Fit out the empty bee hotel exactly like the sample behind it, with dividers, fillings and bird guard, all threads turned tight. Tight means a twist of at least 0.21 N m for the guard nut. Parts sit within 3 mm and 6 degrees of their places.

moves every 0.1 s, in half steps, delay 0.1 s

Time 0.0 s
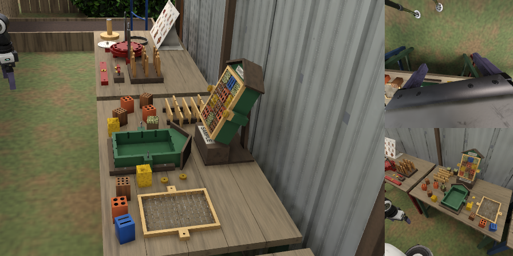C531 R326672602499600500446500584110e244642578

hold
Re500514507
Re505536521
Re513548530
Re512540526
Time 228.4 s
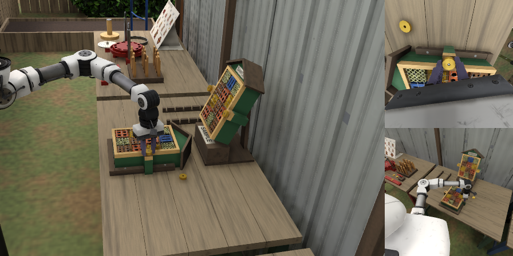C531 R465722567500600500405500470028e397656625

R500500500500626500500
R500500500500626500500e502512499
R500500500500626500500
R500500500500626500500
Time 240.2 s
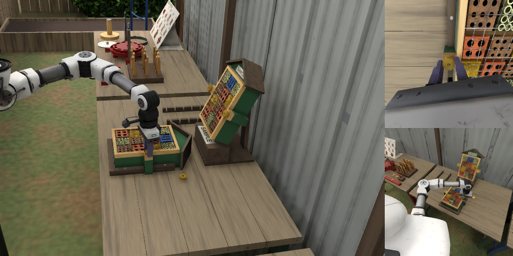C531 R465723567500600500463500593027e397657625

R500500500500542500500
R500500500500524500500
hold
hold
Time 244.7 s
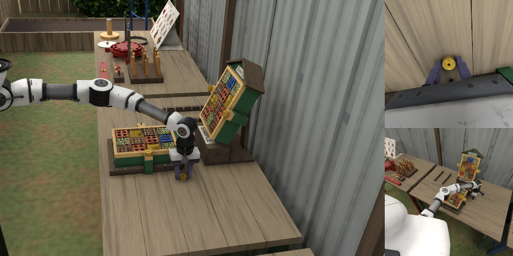C531 R501744559500600500403500477037e418671590

hold
hold
hold
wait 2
R500484500500498500500
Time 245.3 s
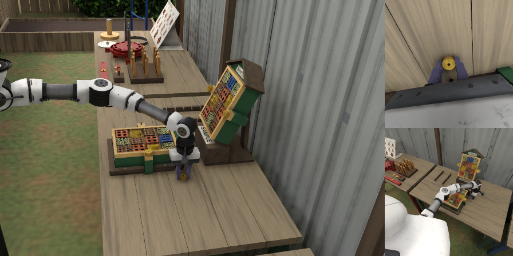C531 R501744559500600500403500477029e418671590

R500466500500492500500
R500444500500470500500
R498432501500446500500
R496426505500430500500
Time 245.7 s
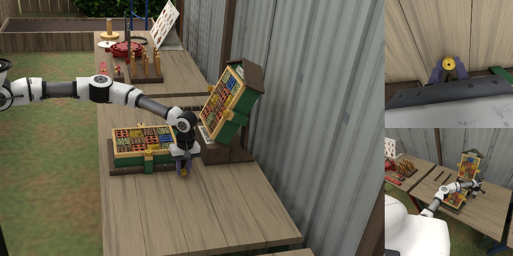C531 R501735559500600500409500458029e417665592

R494428509500422500500
R492430513500420500500
R489432516500418500500
R483436525500418500500
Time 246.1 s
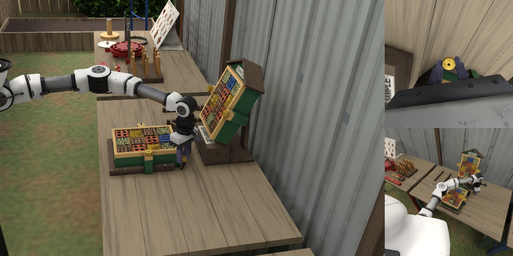C531 R499722561500600500439500421029e416659595

R477446532500418500500
R468464544500418500500
R464482552500418500500
R461494559501418502500
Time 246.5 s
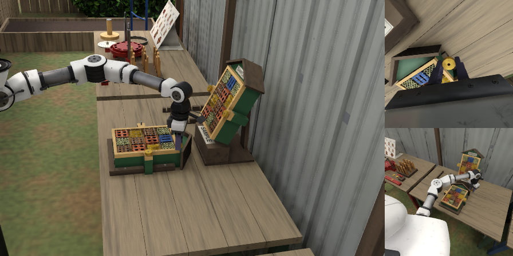C531 R493712570501600500500500400029e410651606

R458500558500418503500
R457502556498418501500
R458500558500418500500
R460500557500418500500
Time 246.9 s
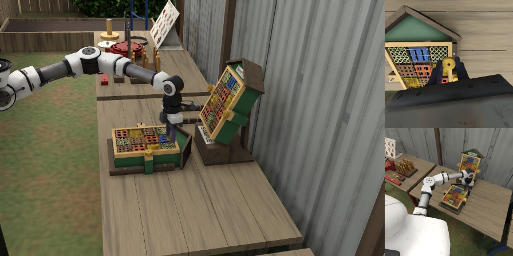C531 R484712582500600500555500417029e402648618

R460502557500418500500
R458504558500418500500
R458502558500418500500
R458502558500418500500
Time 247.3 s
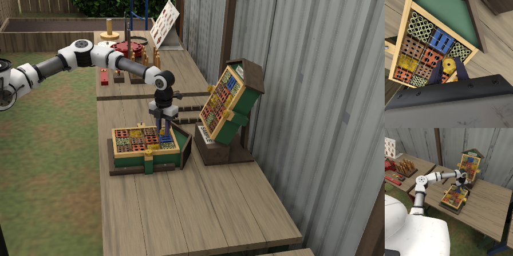C531 R477713592501600500589499454029e395645625

R458502558500418500500
R458502558498418501500
R458502558498418501500
R458502558500418500500
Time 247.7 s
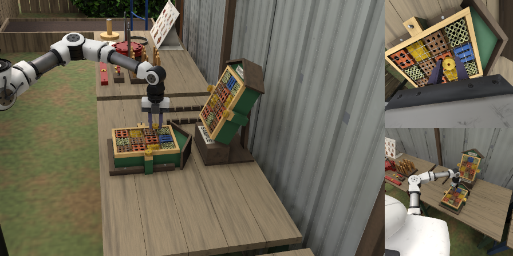C531 R467713606501600500598499518029e382640634

R459504555500420500500
R458506558501422502500
R462506556501426502500
R468508544500444500500
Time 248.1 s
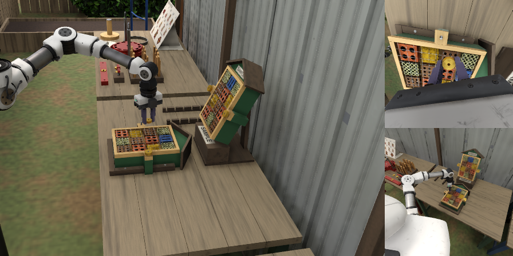C531 R460714616501600500578499563029e375637637

R477508532500466500500
R487506517500486500500
R495502506
R498500501500500500500
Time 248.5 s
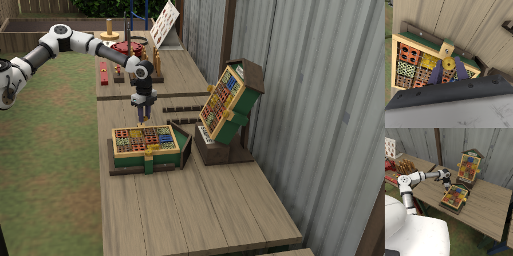C531 R456716622501600501562499578029e370636640

hold
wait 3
R490504507
R482508513501500502500
R482510513
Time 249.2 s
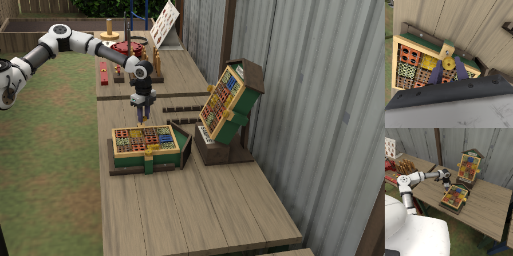C531 R454717623500600501562499578029e369636640

R489510508
R494510505
R497508502
R500508500
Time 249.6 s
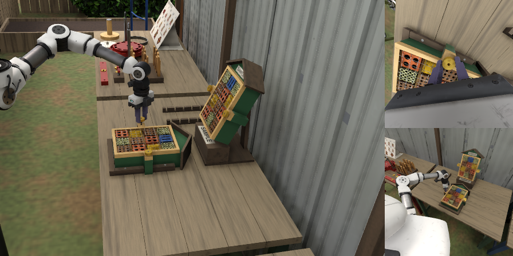C531 R452719625500600501562499578029e367636641

R500508500
R500506500
hold
hold
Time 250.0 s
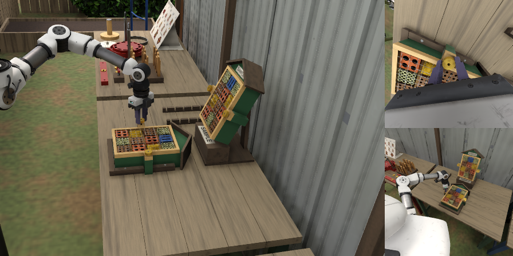C531 R452720625500600501562499578029e367637641

hold
R500504500
R500510500
R500512500
R500510500
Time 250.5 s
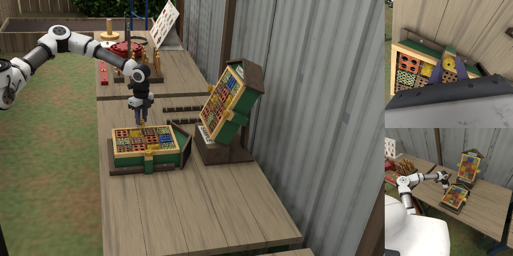C531 R452721625500600501562499578029e368637641

R500506500
hold
hold
R500504500500548500500
R500502500500596500500
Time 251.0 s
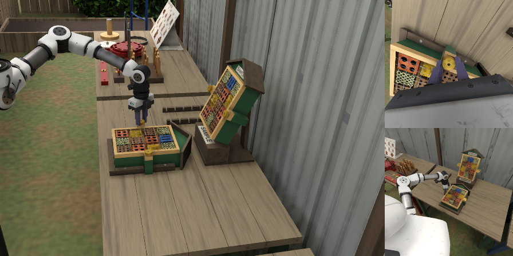C531 R452722624500600501564499577029e368638642

R500502500500622500500
R500502500500624500500
R500502500500626500500
R500502500500624500500
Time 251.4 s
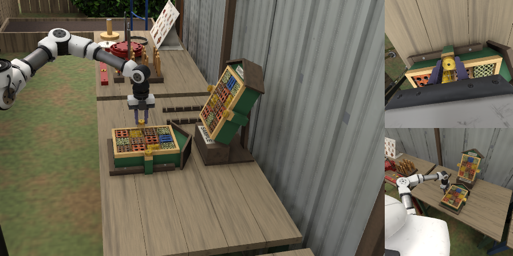C531 R452722624500600501599500514029e367641643

R500502500500624500500
R500502500500624500500
R500502500500624500500
R500502500500624500500
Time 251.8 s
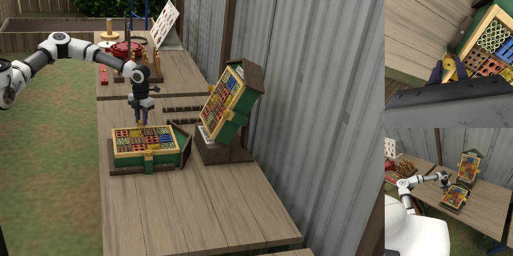C531 R452722624501600500566500425029e366646645

R500502500500624500500
R500502500500624500500
R500502500500624500500
R502502499500624500500
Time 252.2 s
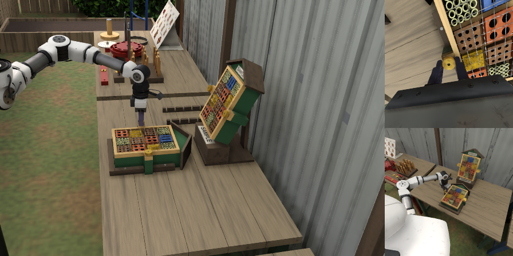C531 R452722625501600500496500400029e365649645

R502502499500624500500
R500502500500624500500
R500502500500624500500
R500502500500624500500
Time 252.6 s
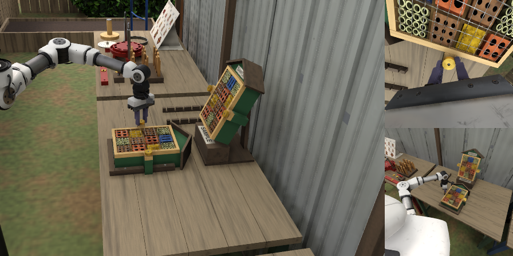C531 R452722625500600499421500439029e365652646

R500502500500624500500
R500502500500624500500
R500502500500624500500
R500502500500626500500
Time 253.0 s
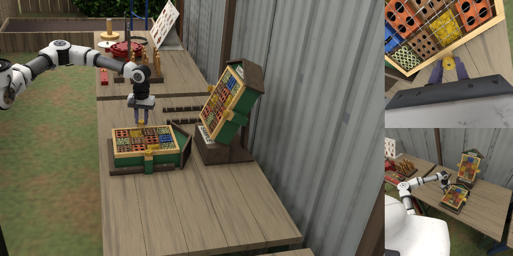C531 R452722625500600500402500522029e365654646

R500502500500626500500
R500502500500624500500
R500502500500624500500
R500502500500616500500
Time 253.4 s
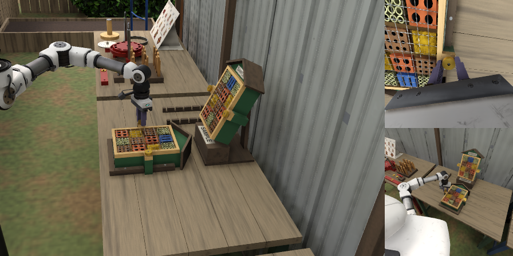C531 R452722625499600500465499594029e366656646

R500502500500576500500
hold
hold
R500502500500500500500
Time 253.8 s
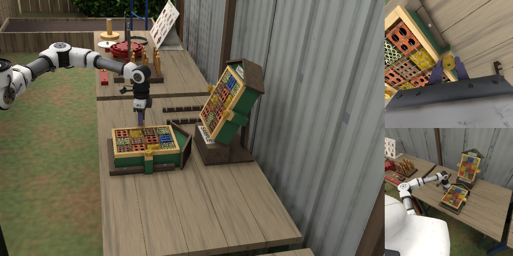C531 R452722625500600501509499600029e365656646

hold
R500504500500500500510
R500504500500500500508
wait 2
R500500500500490500500
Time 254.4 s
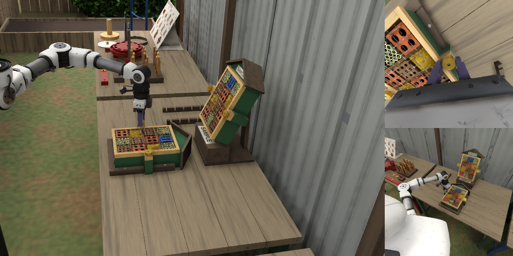C531 R452722625499600501509499600039e365657646

R500496500500450500500
R500496500499404498500
R502498499500380497500
R500500500500374500500e500498500
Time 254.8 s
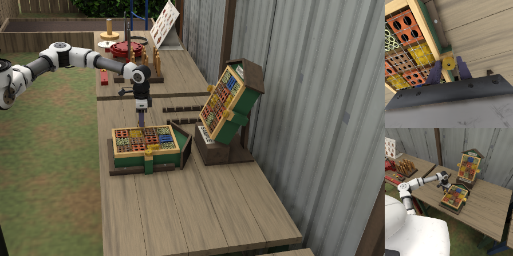C531 R452722625500600500465500594037e365655646

R500500500500374500500
R500500500500374500500
R500500500500374500500
R500500500500374500500
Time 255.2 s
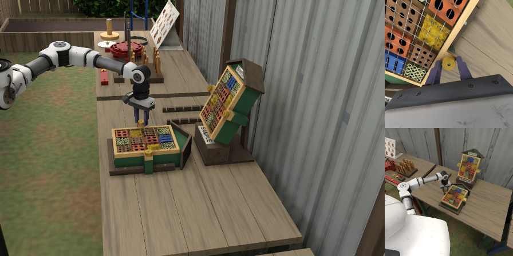C531 R452722625500600501410500543037e365655646

R500500500500374500500
R500500500500374500500
R500500500500374500500
R500500500502374499500
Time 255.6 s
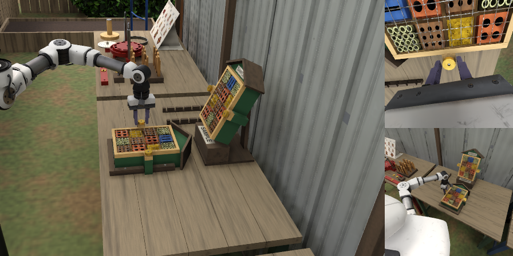C531 R452722624500600500410500456037e366653646

R500500500502374499500
R500500500500374500500
R500500500499374498500
R500500500500374500500
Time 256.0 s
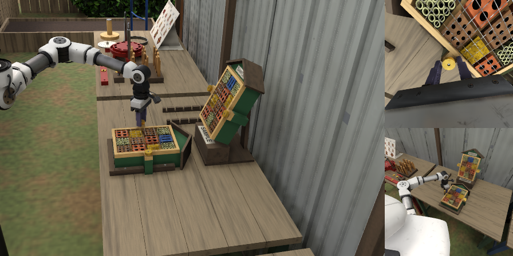C531 R452722624500600500488500401037e366649645

R500500500500374500500
R500500500500374500500
R500500500502374499500
R500498500502374499500
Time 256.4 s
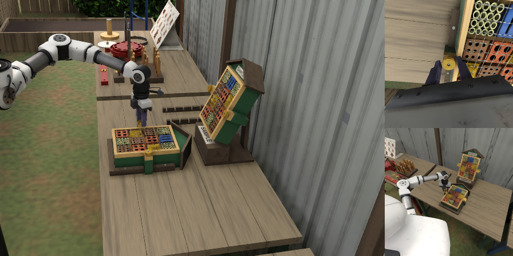C531 R452722625500600500562500421037e366647645

R500500500500374500500
R500500500500374500500
R500500500500374500500
R500500500500374500500e501482494
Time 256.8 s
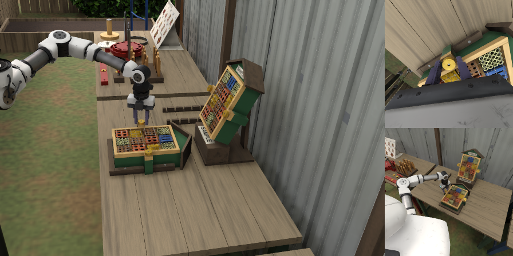C531 R452722625500600501600500499037e367642643

R500500500500374500500
R500500500500382500480
R500500500500424500500
R500500500500468500500
